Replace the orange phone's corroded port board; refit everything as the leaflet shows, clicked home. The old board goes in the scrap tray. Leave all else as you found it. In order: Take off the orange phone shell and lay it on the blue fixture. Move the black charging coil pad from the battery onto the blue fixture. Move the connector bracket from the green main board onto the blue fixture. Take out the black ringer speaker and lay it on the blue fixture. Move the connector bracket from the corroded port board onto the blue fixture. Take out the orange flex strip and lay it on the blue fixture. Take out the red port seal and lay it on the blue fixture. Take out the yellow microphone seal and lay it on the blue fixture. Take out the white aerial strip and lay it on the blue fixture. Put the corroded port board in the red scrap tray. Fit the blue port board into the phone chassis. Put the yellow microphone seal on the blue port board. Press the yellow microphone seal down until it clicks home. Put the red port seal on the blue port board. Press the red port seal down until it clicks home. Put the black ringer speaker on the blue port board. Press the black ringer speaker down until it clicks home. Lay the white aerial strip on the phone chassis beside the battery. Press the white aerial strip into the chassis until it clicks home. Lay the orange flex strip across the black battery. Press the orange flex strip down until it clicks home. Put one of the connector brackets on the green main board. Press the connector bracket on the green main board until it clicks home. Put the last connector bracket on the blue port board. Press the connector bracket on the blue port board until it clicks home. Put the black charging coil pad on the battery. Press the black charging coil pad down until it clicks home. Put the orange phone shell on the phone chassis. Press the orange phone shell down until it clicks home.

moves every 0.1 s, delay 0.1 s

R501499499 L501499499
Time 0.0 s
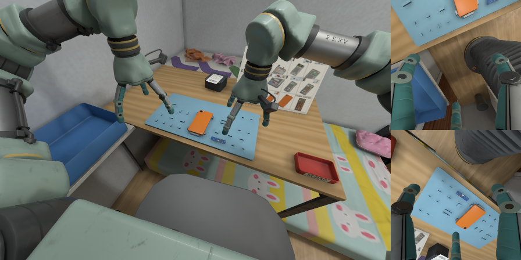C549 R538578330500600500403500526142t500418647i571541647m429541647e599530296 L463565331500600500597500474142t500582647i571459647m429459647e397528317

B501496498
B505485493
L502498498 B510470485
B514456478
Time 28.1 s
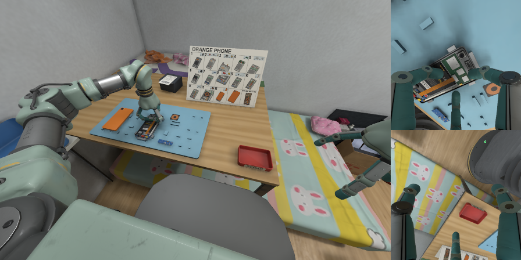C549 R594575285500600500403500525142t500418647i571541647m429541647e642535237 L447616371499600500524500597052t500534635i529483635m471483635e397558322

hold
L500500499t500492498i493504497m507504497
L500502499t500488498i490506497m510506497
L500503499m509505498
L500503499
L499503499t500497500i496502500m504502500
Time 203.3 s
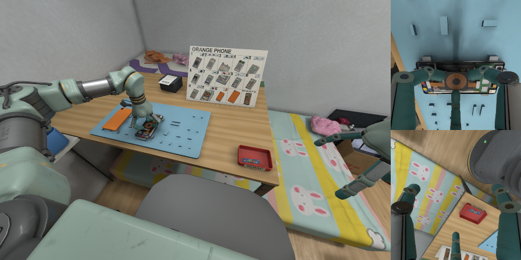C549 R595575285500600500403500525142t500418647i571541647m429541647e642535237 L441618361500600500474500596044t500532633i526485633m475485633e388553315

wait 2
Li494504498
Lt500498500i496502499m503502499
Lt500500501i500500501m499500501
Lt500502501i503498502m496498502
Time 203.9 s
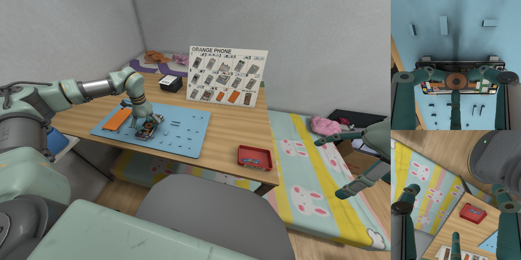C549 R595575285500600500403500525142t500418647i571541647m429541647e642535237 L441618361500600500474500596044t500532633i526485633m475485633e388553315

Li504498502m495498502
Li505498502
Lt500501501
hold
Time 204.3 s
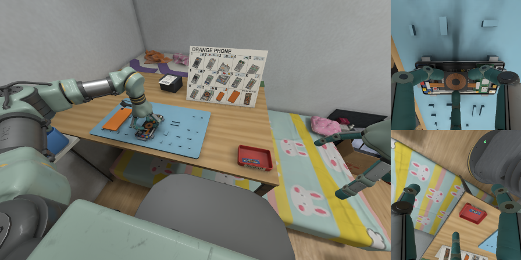C549 R595575285500600500403500525142t500418647i571541647m429541647e642535237 L441618361500600500474500596051t500534634i528483634m471484635e388553315

hold
L500498499
L500497499
L500495499
L500493499
Li499500500
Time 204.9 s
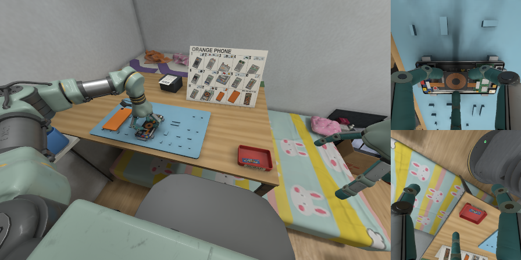C549 R595575285500600500403500525142t500418647i571541647m429541647e642535237 L441617361500600500474500596052t500534635i530483635m471483635e388552315

hold
hold
hold
hold
Lt500492498i493504498m507504498
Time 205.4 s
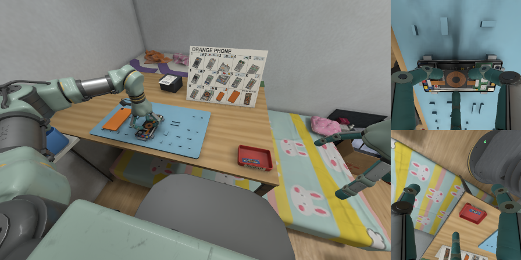C549 R595575285500600500403500525142t500418647i571541647m429541647e642535237 L441616361500600500474500596052t500534635i529483635m471483635e388552315

L501499499t500488498i490506498m510506498
Li491506498m510505498
L502500499i494504499m506503499
Lt500497499i498501499m502501499
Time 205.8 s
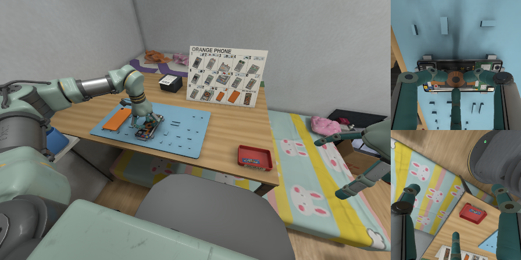C549 R595575285500600500403500525142t500418647i571541647m429541647e642535237 L442616361500600500474500596029t500522633i520489633m481489633e388552315

L501500499t500499500i498501500m502501500
L501500499i499501500
Li499501500
L501501499
hold
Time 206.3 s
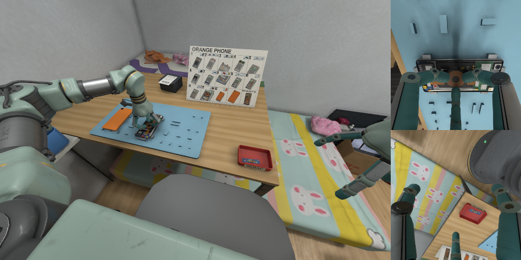C549 R595575285500600500403500525142t500418647i571541647m429541647e642535237 L442617361500600500474500596026t500521633i518490633m482490633e388552316

L500502499
L500504499
L499505499
L499506499
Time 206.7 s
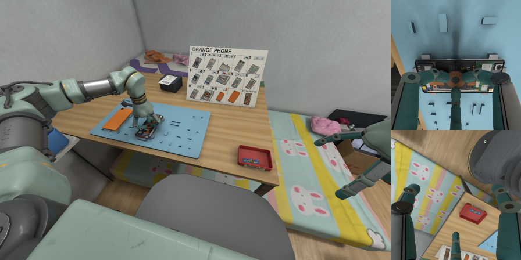C549 R595575285500600500403500525142t500418647i571541647m429541647e642535237 L442618361500600500474500596026t500521633i518490633m482490633e388553316

L499508499
L499510499
Lm499500500
Lm499500501
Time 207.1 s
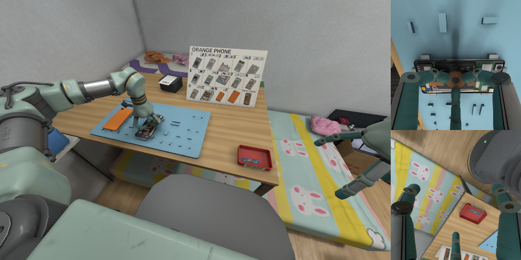C549 R595575285500600500403500525142t500418647i571541647m429541647e642535238 L442618362500600500474500596026t500521632i518490632m482489631e388553316

L499505499t500500501
L499501498t500499500i498501500m502501500
L499496498t500497499i494503498m505503498
L499492498t500494497i491505495m508505495
L499491498i493504496m507505496
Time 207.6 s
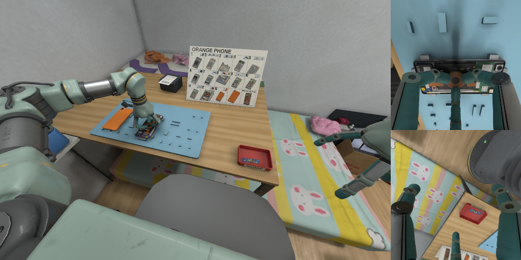C549 R595576286500600499403500525142t500418647i571541647m429541647e642535238 L442618361500600500474500596018t500518631i514492630m486492630e388553316

Lt500503502i504498503m496498503
hold
Li507496504
hold
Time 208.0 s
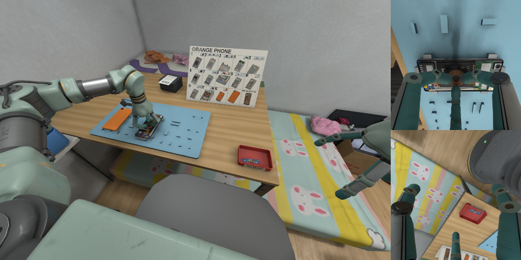C549 R595575285500600500403500525142t500418647i571541647m429541647e642535237 L442616361500600500474500596025t500521632i518490632m483490633e388552316

hold
L500497499t500505500i505497500m495497500
L500495499t500512501i511493502m488493502
L499493499t500514507i518490512m482489512
L497493500500501500500t500523513i521488513m479488513
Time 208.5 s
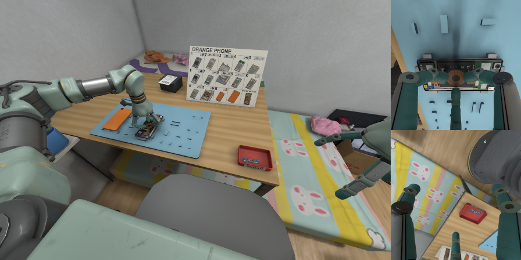C549 R595575285500600500403500525142t500418647i571541647m429541647e642535237 L442616361500600500474500596040t500529633i524486634m476486634e388552315

L495492502500502500500t500528512i523487510m477487510
L492493504500503500500t500523507i518489504m482490504
L489493505501504500500m488493501
L485493507501505500500
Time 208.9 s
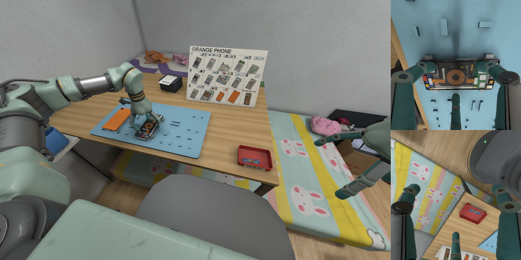C549 R595575285500600500403500525142t500418647i571541647m429541647e642535237 L440614362500600500476500597101t500559647i551470646m449471647e388551315

L481493509501506500500t500503499
L478493512501508500500
L473494514501509500500t500501500
L469494516501511500500
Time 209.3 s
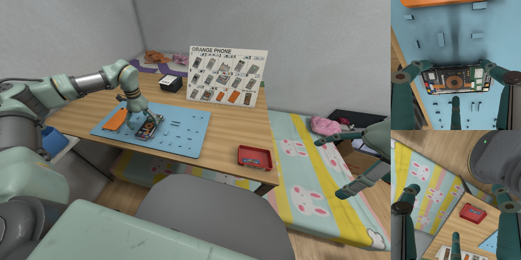C549 R595575285500600500403500525142t500418647i571541647m429541647e642535237 L435612365500600500482500598106t500561646i552469646m447470647e386550313

L466494518502512499500
L465495519502512499500
L465496519502513500500
L464496519502513500500
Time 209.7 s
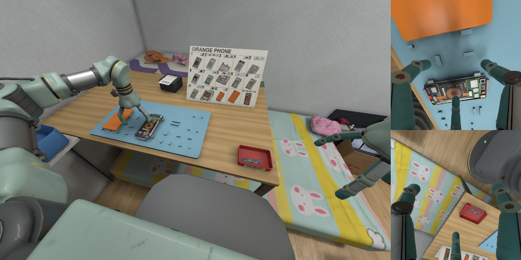C549 R595575285500600500403500525142t500418647i571541647m429541647e642535237 L424611371501600502495498600106t500561647i552469646m447470646e384549311

L464497519502513501500
L464497519502512500500
L466498518502512500500
L468498517502511500500
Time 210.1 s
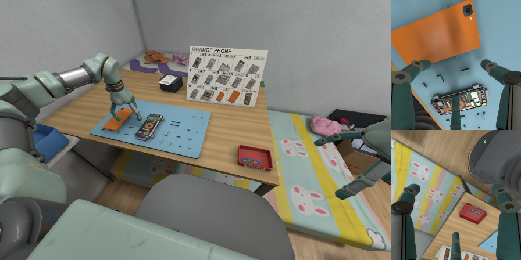C549 R595575285500600500403500525142t500418647i571541647m429541647e642535237 L415611376501600503507497600106t500561647i552469646m447470646e383548311

L471499515501510500500
L475499513501509501500
L479499511501508501500
L483499509501506501500
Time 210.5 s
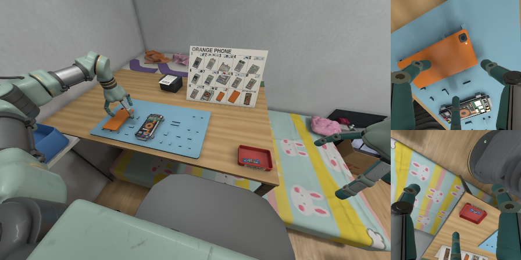C549 R595575285500600500403500525142t500418647i571541647m429541647e642535237 L406611381502600504517496598106t500561647i552469646m447470646e384548311

L487499507501505500500
L489500505501504500500
L491501504501503500500
L493501503
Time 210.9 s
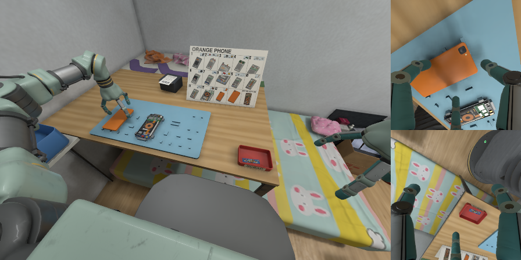C549 R595575285500600500403500525142t500418647i571541647m429541647e642535237 L402611383502600505523495597106t500561647i552469646m447470646e385549312

hold
L498499500500501500500
hold
hold
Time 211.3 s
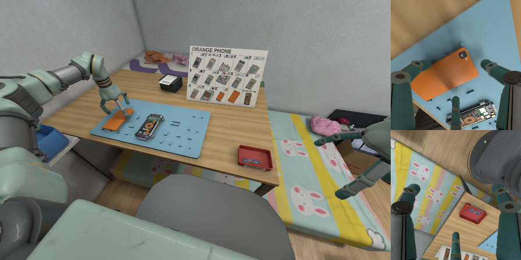C549 R595575285500600500403500525142t500418647i571541647m429541647e642535237 L400611384502600505524495597106t500561647i552469646m447470646e385549312

hold
hold
L499504499
L498509499
L498513499
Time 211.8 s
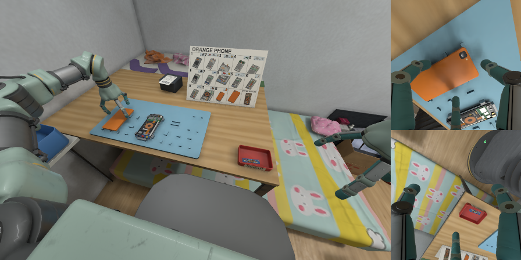C549 R595575285500600500403500525142t500418647i571541647m429541647e642535237 L400613384502600505524495597106t500561647i552469646m447470646e385549312

L499513499
L499511499
L500508499
L500506499
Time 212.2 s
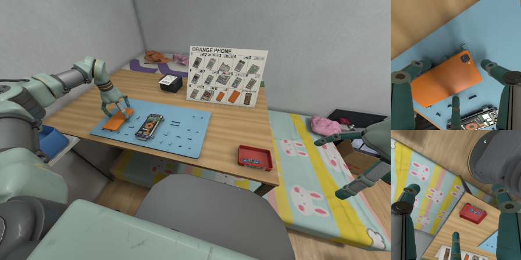C549 R595575285500600500403500525142t500418647i571541647m429541647e643535237 L400617384502600505524495597106t500561647i552469646m447470646e385551312

L500504499
hold
hold
hold
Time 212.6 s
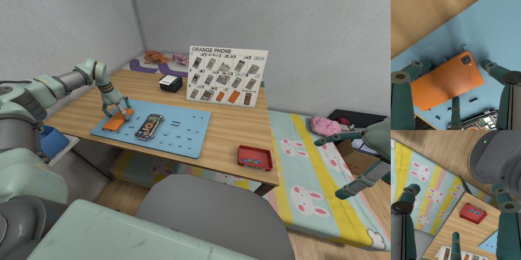C549 R595575285500600500403500525142t500418647i571541647m429541647e642535237 L400618384502600505524495597106t500561647i552469646m447470646e385552312

hold
Lt500491500i492505500m508504500
Lt500487500i489507500m511506500
Li489507500m511506500
Lt500498500i500501500m505503500
Li492505500m508505500
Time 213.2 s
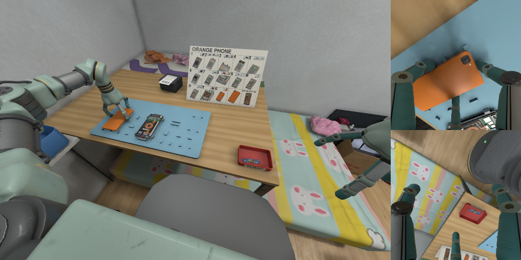C549 R595575285500600500403500525142t500418647i571541647m429541647e642535237 L400618384502600505524495597091t500553647i547473646m454473647e385552312

Lt500493499i483509498m516510498
Lt500486499i475513496m523513496
Li477511496
Lt500486499m522510496
hold
Lm523510497
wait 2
L501497499
L501495499
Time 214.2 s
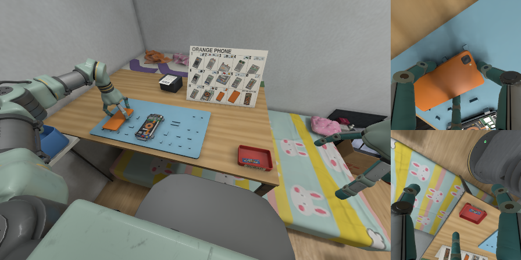C549 R595575285500600500403500525142t500418647i571541647m429541647e642535237 L400618384502600505524495597088t500553647i545475646m455475647e385552312

L501491499
L502488498
L507485497
L515485494
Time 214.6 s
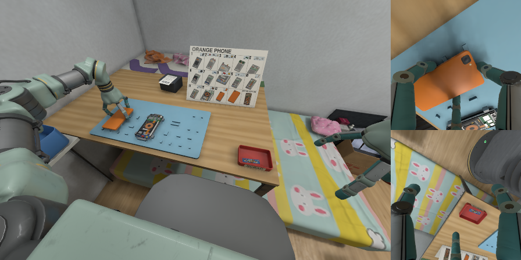C549 R595575285500600500403500525142t500418647i571541647m429541647e642535237 L400615384502600505524495597088t500553647i545475646m455475647e385550312

L531486489
L547489485
L562492481
L572495478
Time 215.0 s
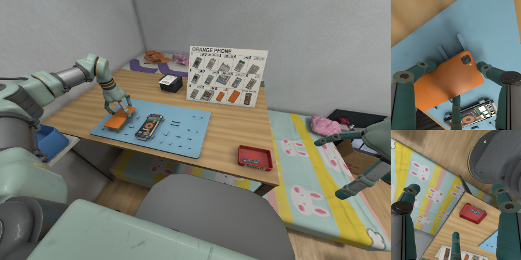C549 R595575285500600500403500525142t500418647i571541647m429541647e643535237 L409612382502600505524495597088t500553647i545475646m455475647e385549312

L576497476
L575498476
L566499478
L554500482m523509496
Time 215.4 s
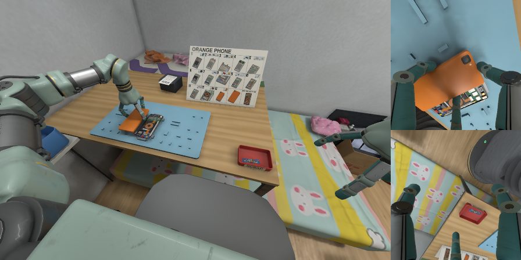C549 R595575285500600500403500525142t500418647i571541647m429541647e642535237 L433612375501600505524495597088t500553647i545476646m455475647e389549316

L540501486
L528502490e513498510
L516501494e509497507
Le505499504
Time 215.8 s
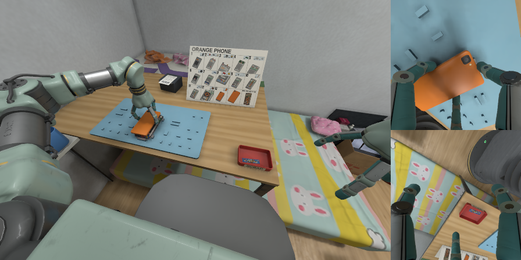C549 R594575285500600500403500525142t500418647i571541647m429541647e642535237 L444613371501600505524495597088t500552647i545476646m455475647e392549319

L503499498
hold
hold
hold
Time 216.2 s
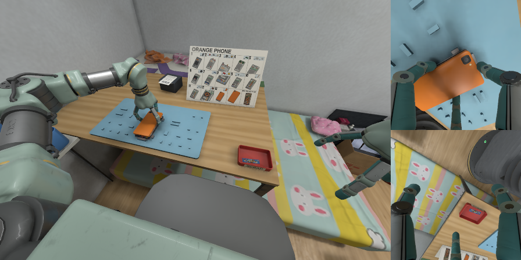C549 R594575285500600500403500525142t500418647i571541647m429541647e642535237 L444613371502600505524495597088t500552647i545476646m455475647e393549319

L500503499
L500507498i477509496
L500510498
L500509498
L500507499
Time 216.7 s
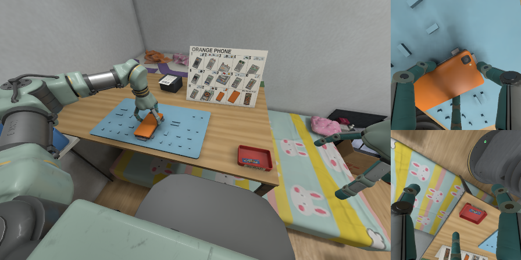C549 R595576285500600500403500525142t500418647i571541647m429541647e642535237 L444615371502600505524495597088t500552647i545475646m455475647e393551319

L500504499
hold
L500501499
hold
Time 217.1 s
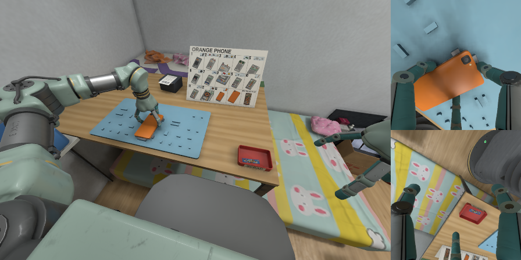C549 R595576285500600500403500525142t500418647i571541647m429541647e642535237 L445616371502600505524495597088t500552647i545475646m455475647e393551319

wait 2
Lt500490499i482507498m517507498
Lt500497500i494502500m506502500
Lt500501500i501500500m499500500
Lt500502500i502499500m498499500
Lt500503500i502499500m497499500
Lt500504500i503498500m497498500
Lt500508500i507495500m494496500
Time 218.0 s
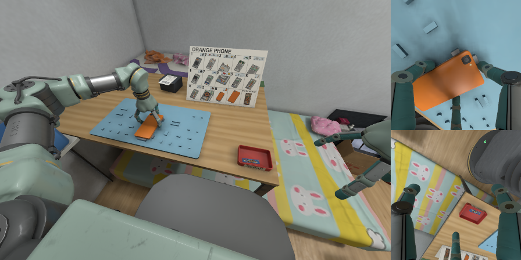C549 R594576285500600500403500525142t500418647i571541647m429541647e642535237 L444617371502600505524495597096t500556647i549474647m451473647e393552319

Lt500509500i505495500
Lt500508500i503497500
Lt500501500m499499500
Lt500498500
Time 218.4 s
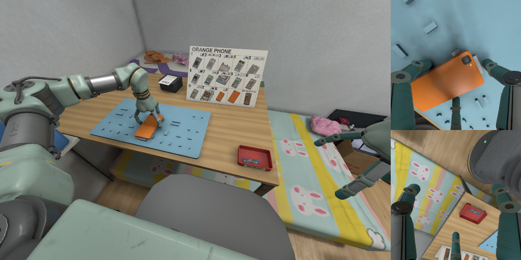C549 R595576285500600500403500525142t500418647i571541647m429541647e642535237 L445617371502600505524495597106t500561647i553470647m447470647e393552319

hold
hold
Lt500499500
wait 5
L500497499
L500495499
L500493499
L500490499499500501500
L499488499497500501500
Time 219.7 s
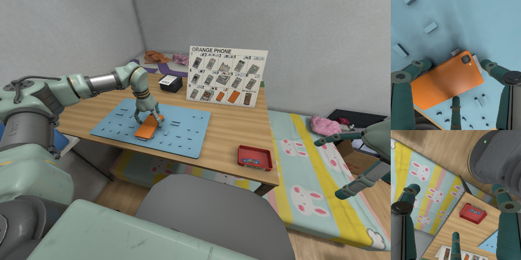C549 R595576285500600500403500525142t500418647i571541647m429541647e642535237 L445616371502600505524495597106t500561647i553470647m447470647e393551319

L500487500495500502500
hold
hold
L500496499
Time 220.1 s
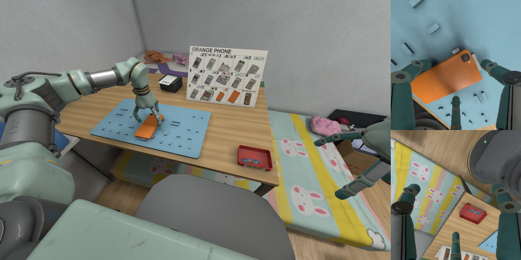C549 R595576285500600500403500525142t500418647i571541647m429541647e642535237 L445613371500600500524500597106t500561647i553470647m447470647e395549321

hold
hold
hold
Lt500496500i496502500m504502500
L499498498t500488500i489506500m511506500
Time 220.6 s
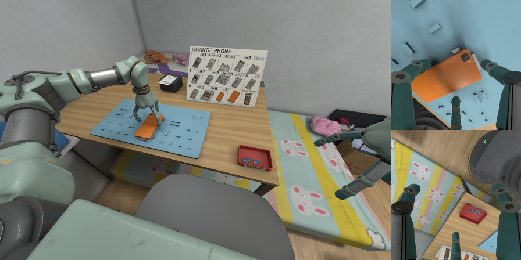C549 R595576285500600500403500525142t500418647i571541647m429541647e642535237 L444613371500600500524500597102t500559647i551471647m449471647e395549321

L499497497
L499497495t500491500i490506500m511506500
L499498494i490506495m510506495
L498499493t500497500i489506492m511506492
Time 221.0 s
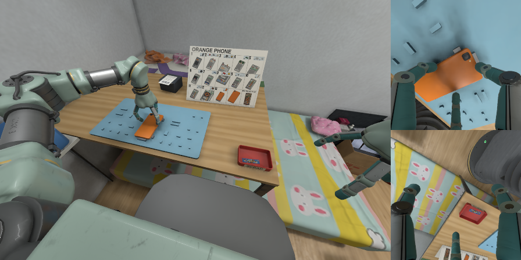C549 R595576285500600500403500525142t500418647i571541647m429541647e642535237 L444612370500600500524500597077t500549647i540477646m461477646e394549320

L498500493t500493498i491505492m507504494
L497500492t500489492i495502494m504502494
L497501490t500488489i497502495m503502495
L497501489t500493496i498501499m503501499
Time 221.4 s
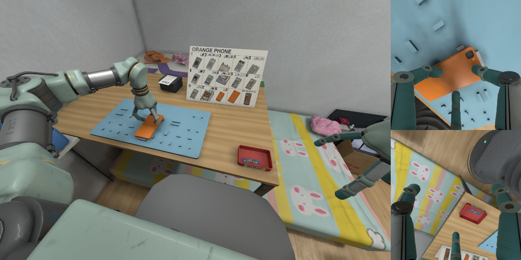C549 R595576285500600500403500525142t500418647i571541647m429541647e642535237 L444613368500600500524500597056t500538640i530482637m469482637e393549319

L497502488t500495501i492505496m508505496
L498503489t500501501i500500499m500500499
L498503490t500499497i501500500m499499500
L498503492t500497497i497502498m504502497
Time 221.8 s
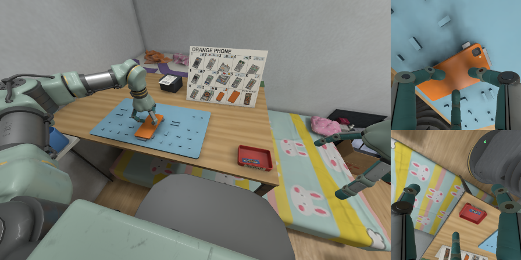C549 R595576285500600500403500525142t500418647i571541647m429541647e642535237 L443614365500600500524500597050t500534638i528484635m471483636e391550318

L498503493t500500497i502499500m498499499
L498503494t500499499i498501499m502501499
L499503495t500501498i504498501m496498501
L499502496
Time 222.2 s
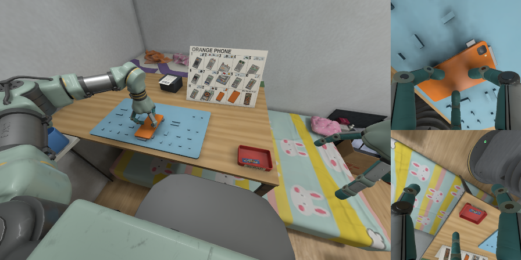C549 R595576285500600500403500525142t500418647i571541647m429541647e642535237 L442615363500600500524500597048t500533636i527485634m473484634e390550317

L499502497t500501499
hold
L500501498
L500502498
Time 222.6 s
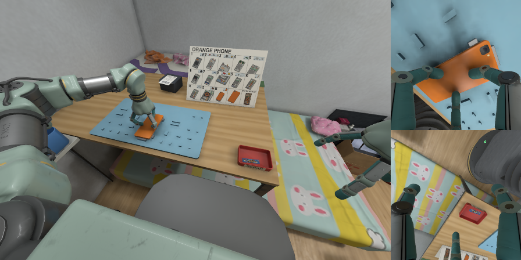C549 R595576285500600500403500525142t500418647i571541647m429541647e642535237 L442616363500600500524500597052t500534635i530483635m471483635e389551316

L500504498
L500505499
L500507499
L500508499
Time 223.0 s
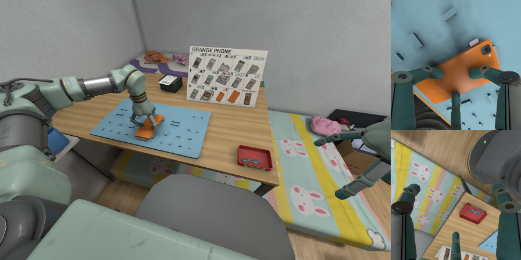C549 R595575285500600500403500525142t500418647i571541647m429541647e642535237 L442617363500600501524499597052t500534635i530483634m471483634e389551316

L499511499
L499513499m500500501
L499513499i499500502
Lt500500501m500500502
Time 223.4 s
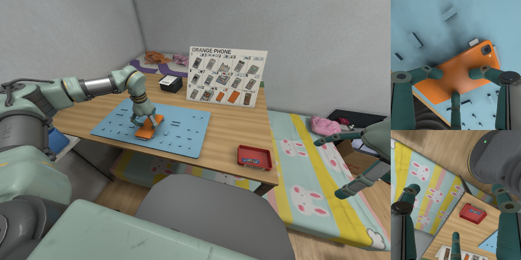C549 R595576285500600500403500525142t500418647i571541647m429541647e642535238 L442617364500600501524499597052t500534634i530483633m471483633e389552317

L499508499
L499503499t500500501i499500503m499501503
L499497499t500500502
L499493499t500500501m499501503
L499492498
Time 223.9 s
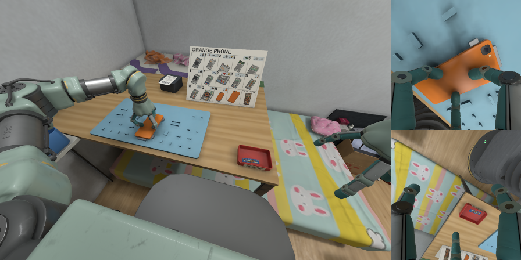C549 R595576286500600500403500525142t500418647i571541647m429541647e642535238 L442617364500600500524500597052t500534635i530483636m471483635e389551317

Li499499501
Li500500499
Lm501500499
L500498499
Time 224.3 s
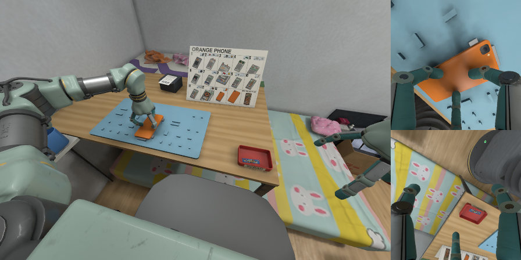C549 R595575285500600500403500525142t500418647i571541647m429541647e642535237 L442615362500600500524500597052t500534635i529483636m470483637e389550316

hold
L500498500t500502502i504498505m496497504
L500495500t500511511i511494511m488493511
L500491499t500516511i515492510m485491510
L500484498500501500500
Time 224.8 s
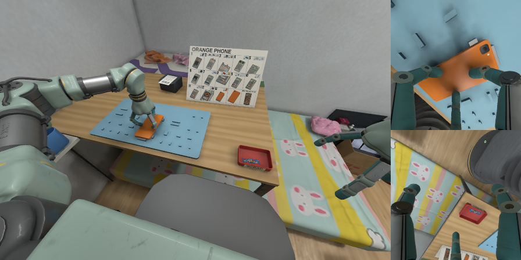C549 R595575285500600500403500525142t500418647i571541647m429541647e642535237 L442614363500600500524500597072t500543644i539478644m462478644e389550316

L501479495500502500500i507496502m492495502
L502468489500506500500i502498501m497498501
L504459481500511500500m499500500
L506453471500517500500t500502500
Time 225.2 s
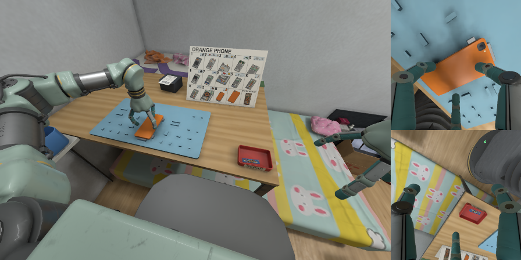C549 R595576285500600500403500525142t500418647i571541647m429541647e642535237 L443609361500600500527500596087t500550646i545474647m455474647e388547315

L507451465500521500500
L507457465500521500500m501500500
L506465469499519500500
L505475476499514500500
